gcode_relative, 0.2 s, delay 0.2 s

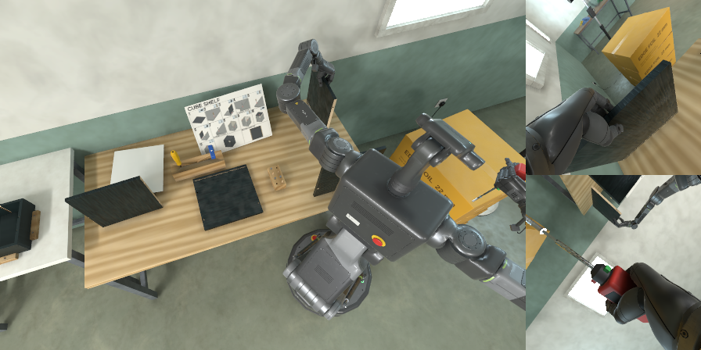R 449 -242 1179, 97 26 0, -26 97 0, 0, tips 16 34 121, 19 53 123, 5 39 114, -12 47 120, -28 90 109. L 452 592 1054, 0 0 -100, -75 66 0, 8, tips 17 -32 124, 21 -57 125, 1 -53 125, -12 -52 120, -27 -50 108. Base. Camera -545 -2 2033, 35 38 -86, 71 -70 -2

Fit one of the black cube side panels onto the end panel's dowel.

T2 G91 G1 X0.0 Y0.0 Z0.0 A0.0 B0.0 C0.0 S0.0
